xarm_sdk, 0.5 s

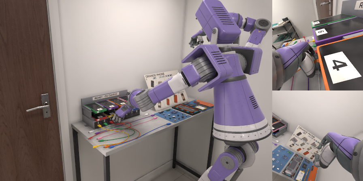R 398 -274 1332, 0 0 -100, 100 0 0, 11, tips 17 28 106, 17 66 108, 6 43 74, -10 40 66. L 553 310 863, 36 3 -93, 12 -99 1, 4, tips 15 -34 106, 18 -60 108, 6 -45 63, -10 -43 56. Base. Camera -478 1000 1428, 74 -61 -27, -63 -77 1
right.set_servo_cartesian([398.3, -273.8, 1331.8, 179.9, 0.0, 90.1])
right.set_gripper_position(102)
right.move_thumb(17.4, 28.2, 106.5)
right.move_index(17.3, 66.2, 107.5)
right.move_middle(6.2, 43.2, 74.1)
right.move_ring(-10.0, 40.3, 65.9)
left.set_servo_cartesian([553.0, 310.3, 863.5, 179.3, -20.9, 7.3])
left.set_gripper_position(36)
left.move_thumb(15.4, -33.6, 106.1)
left.move_index(18.0, -60.0, 108.5)
left.move_middle(6.5, -45.2, 63.3)
left.move_ring(-9.8, -43.0, 55.5)
base.move(0.0, 0.0, 0.0)

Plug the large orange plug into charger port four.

right.set_servo_cartesian([399.8, -273.6, 1331.4, 180.0, 0.0, 90.1])
right.set_gripper_position(103)
right.move_thumb(17.0, 28.2, 105.9)
right.move_index(17.2, 66.3, 107.6)
right.move_middle(6.1, 43.2, 74.3)
right.move_ring(-10.0, 40.3, 66.4)
left.set_servo_cartesian([562.2, 310.9, 864.5, 179.0, -21.4, 8.4])
left.set_gripper_position(0)
left.move_thumb(20.9, -54.4, 93.9)
left.move_index(22.8, -39.8, 94.3)
left.move_middle(6.5, -45.3, 63.3)
left.move_ring(-9.8, -43.0, 55.4)
